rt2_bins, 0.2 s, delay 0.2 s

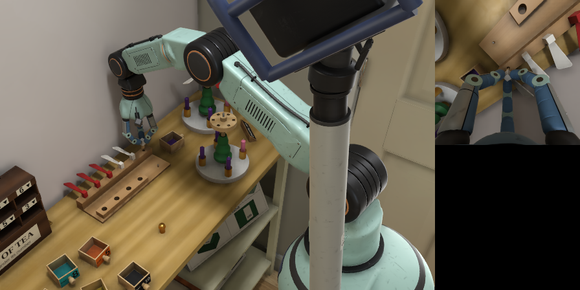R 605 -103 858, -10 1 -100, 96 28 -9, 11, tips 0 -14 147, 12 7 146, -12 7 147. Base. Camera -197 725 1815, 41 -63 -65, -83 -55 1

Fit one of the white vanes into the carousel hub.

0 114 123 143 130 126 158 255 128 137 122 117 122 120 139 122 119 128 128 128
